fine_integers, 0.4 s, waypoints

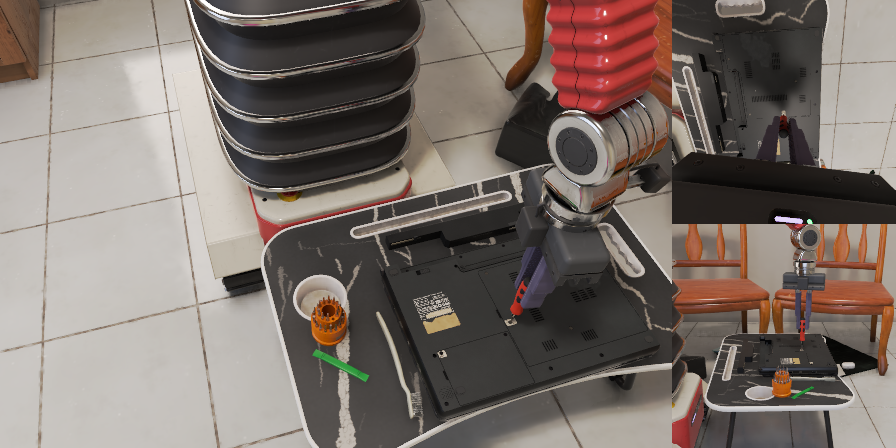R 625 153 378, 0 0 -100, 98 -21 0, 16. Camera 922 -190 1023, -58 17 -79, 29 96 -1
62517,15289,37777,24394,19763,13,1646

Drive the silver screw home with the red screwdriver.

62712,15102,37344,30274,8429,55,671
